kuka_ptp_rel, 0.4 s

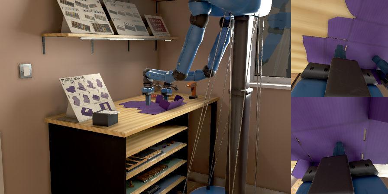R joints -12 13 75 10 -86 6, 502 -89 15, -1 18 -98, 9 -98 -18, 0. L joints -13 17 75 3 -90 18, 532 98 47, 2 -5 -100, 8 -100 5, 0. Torso joints 845. Base. Camera -870 2056 493, 58 -80 -16, -81 -59 1

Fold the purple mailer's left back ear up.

R: PTP_REL {A1 0.14, A2 -0.07, A3 0.08, A4 0.06, A5 -0.02, A6 -0.14}
R: GRIP(0.9)
L: PTP_REL {A1 6.81, A2 6.53, A3 -12.02, A4 -1.84, A5 3.90, A6 -6.73}
